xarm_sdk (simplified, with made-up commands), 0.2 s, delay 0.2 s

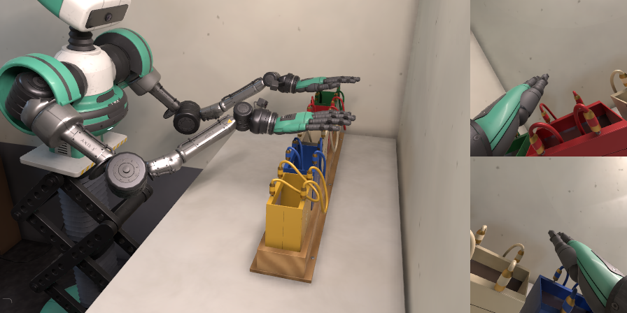R 714 21 184, 69 12 -71, 72 -6 69, 29, tips 55 104 74, 27 144 96, 4 153 102, -18 145 97, -40 123 85. L 711 332 189, 70 -12 -71, -72 -7 -69, 30, tips 55 -104 74, 27 -143 97, 4 -154 102, -17 -145 97, -40 -123 85. Base. Camera 798 -1056 641, -26 87 -42, 96 28 -1
right.set_servo_cartesian([714.1, 21.5, 184.2, 136.1, -7.4, 92.1])
right.set_gripper_position(258)
right.move_thumb(55.1, 104.3, 74.1)
right.move_index(26.7, 143.6, 96.4)
right.move_middle(4.3, 153.2, 102.1)
right.move_ring(-17.8, 145.0, 97.1)
right.move_little(-39.9, 123.2, 84.9)
left.set_servo_cartesian([711.3, 331.7, 188.8, -135.5, -8.1, -91.9])
left.set_gripper_position(262)
left.move_thumb(55.1, -103.9, 74.1)
left.move_index(26.7, -143.4, 97.0)
left.move_middle(4.3, -153.5, 101.9)
left.move_ring(-17.4, -145.1, 97.3)
left.move_little(-39.8, -122.9, 85.0)
base.move(0.0, 0.0, 0.0)

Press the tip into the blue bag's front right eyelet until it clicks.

right.set_servo_cartesian([713.7, 22.3, 199.7, 135.8, -7.4, 92.2])
right.set_gripper_position(259)
right.move_thumb(55.2, 104.7, 74.3)
right.move_index(26.8, 143.6, 96.4)
right.move_middle(4.0, 153.2, 101.6)
right.move_ring(-17.6, 145.2, 97.0)
right.move_little(-40.0, 123.4, 84.6)
left.set_servo_cartesian([711.8, 318.0, 146.1, -135.7, -8.1, -92.4])
left.set_gripper_position(263)
left.move_index(27.2, -143.8, 96.8)
left.move_middle(4.4, -153.6, 101.7)
left.move_ring(-17.4, -145.2, 97.2)
left.move_little(-39.7, -123.0, 84.9)
base.move(-0.2, 0.0, 0.0)
